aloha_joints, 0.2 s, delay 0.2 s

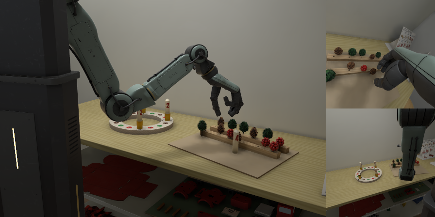R joints 51 17 108 -10 -87 14, 434 -468 160, 1 -2 -100, 37 -93 3, 32, tips 19 31 148, 31 82 150, 9 81 150, -13 48 80. Torso joints 647. Base. Camera -813 -559 506, 93 26 -26, 27 -96 1
[0.892, 0.297, 1.880, -0.179, -1.527, 0.244, 0.27, 0.019, 0.031, 0.148, 0.031, 0.082, 0.150, 0.009, 0.081, 0.150, -0.013, 0.048, 0.080, 0.647, 0.000, 0.000, 0.000]

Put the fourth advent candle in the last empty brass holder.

[0.978, 0.297, 1.770, -0.190, -1.411, 0.265, 0.27, 0.019, 0.031, 0.148, 0.031, 0.082, 0.150, 0.009, 0.081, 0.150, -0.013, 0.048, 0.080, 0.647, 0.000, 0.000, 0.000]
